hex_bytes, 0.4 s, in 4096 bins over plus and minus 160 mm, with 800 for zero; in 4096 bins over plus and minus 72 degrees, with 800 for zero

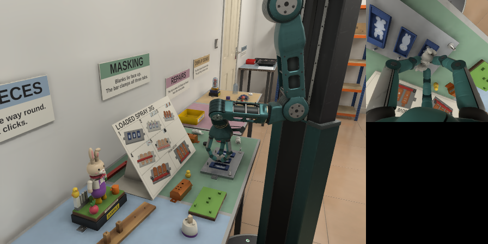R 156 537 997, 0 100 0, -37 0 -93, 25, tips 0 -22 152, 17 10 152, -17 10 152. Base. Camera 601, 0 36 93, 100 0 0

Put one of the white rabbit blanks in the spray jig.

8037FD83E800800800EF58008037FF8018017F4800800800800800800
